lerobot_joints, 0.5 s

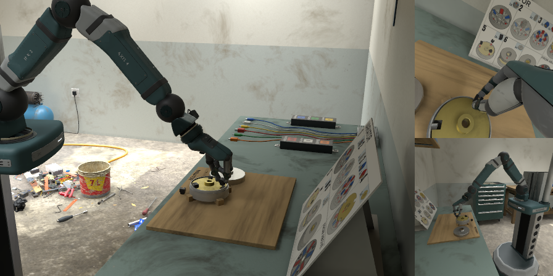R joints 6 35 104 0 23, 677 -41 899, 13 22 -97, 91 -41 2, 1, tips 16 35 125, 16 59 127, 6 45 64. Torso joints 601. Base. Camera 773 -1189 1382, -11 95 -31, 99 12 0
{"j1.pos": 6.3, "j2.pos": 35.3, "j3.pos": 104.3, "j4.pos": -0.3, "j5.pos": 22.8, "grip.pos": 2, "thumb_x.pos": 15.8, "thumb_y.pos": 35.2, "thumb_z.pos": 124.9, "index_x.pos": 15.5, "index_y.pos": 58.7, "index_z.pos": 126.5, "middle_x.pos": 6.3, "middle_y.pos": 44.6, "middle_z.pos": 64.4, "t1.pos": 601.0, "forward.pos": 0.0, "left.pos": 0.0, "turn_left.pos": 0.0}

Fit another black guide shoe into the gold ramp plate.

{"j1.pos": 6.4, "j2.pos": 36.7, "j3.pos": 104.5, "j4.pos": -2.2, "j5.pos": 22.6, "grip.pos": 0, "thumb_x.pos": 15.8, "thumb_y.pos": 35.6, "thumb_z.pos": 124.4, "index_x.pos": 15.5, "index_y.pos": 58.2, "index_z.pos": 126.0, "middle_x.pos": 6.2, "middle_y.pos": 44.1, "middle_z.pos": 65.1, "t1.pos": 601.1, "forward.pos": 0.0, "left.pos": 0.0, "turn_left.pos": 0.0}
